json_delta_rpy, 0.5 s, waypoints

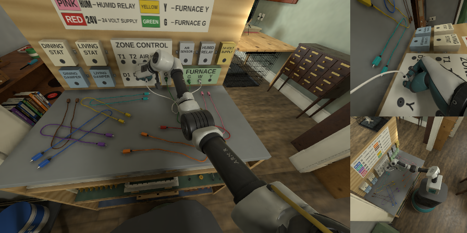R 788 -64 948, 63 -17 -76, 26 97 0, 2, tips 15 33 125, 16 55 127, 6 45 63, -10 43 55, -22 42 51. Base. Head -17 39. Camera 146 -27 1317, 64 -23 -74, -29 -96 4

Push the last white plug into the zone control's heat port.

{"arm": {"position": {"x": 7.8, "y": -3.5, "z": -0.1}, "rotation": {"roll": -0.1, "pitch": -0.2, "yaw": -0.1}, "grip": 0.00, "thumb": {"thumb_x": 1.6, "thumb_y": 27.8, "thumb_z": -10.9}, "index": {"index_x": 5.6, "index_y": -27.6, "index_z": -13.2}, "middle": {"middle_x": 0.0, "middle_y": -0.3, "middle_z": 0.6}, "ring": {"ring_x": -0.2, "ring_y": 0.3, "ring_z": -0.1}, "little": {"little_x": 0.4, "little_y": 0.0, "little_z": -0.1}}, "base": {"forward": 0.2, "left": 0.0, "turn_left": 0.0}, "head": {"pan": -0.2, "tilt": 0.0}}
